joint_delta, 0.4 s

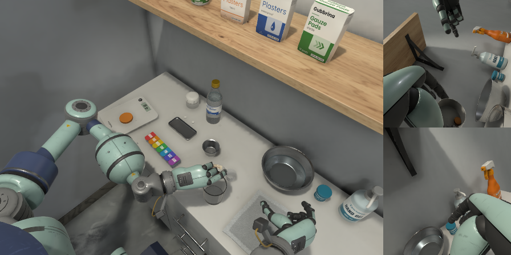R joints 37 31 -20 139 18 -101 102, 538 -174 1058, 58 57 -58, 70 -71 0, 57, tips 15 -3 124, 15 96 125, 6 43 74, -10 40 66. L joints 78 41 -100 136 -17 -71 61, 518 34 979, 83 -2 -55, -39 68 -62, 27, tips 16 -20 124, 17 -79 125, 6 -45 63, -10 -43 56. Torso joints 348. Camera 226 -186 1647, 43 46 -78, 71 -70 -2

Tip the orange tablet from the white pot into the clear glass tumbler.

R500500500500500500500499t500501500i500500500m500500499r500501500 L615462407499604524273485t504461486i504541485m500500500r500500500
